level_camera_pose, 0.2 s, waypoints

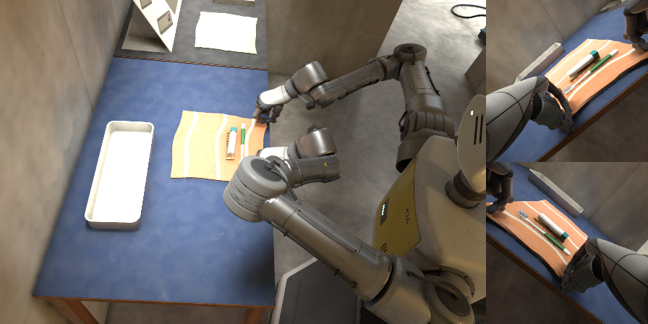R 174 966 884, -6 100 0, -100 -6 -7, 0, tips 19 44 123, 19 59 124, 7 47 71, -11 45 63. L 166 965 668, -6 100 1, 99 6 -13, 0, tips 19 -46 123, 22 -58 125, 7 -47 70, -11 -45 62. Base. Camera 980, 8 80 59, 99 -10 0
R543741471494600500400494493000t500500500i500500500m500500500r500500500 L541741417494600501599506487000t500500500i500500500m500500500r500500500 B500500500

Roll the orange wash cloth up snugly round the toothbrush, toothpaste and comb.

R551741471495600500400495493000t502515493i503485492m500501497r500500498 L549741417496600501599504487000t501486493i500515490m500499498r500500499
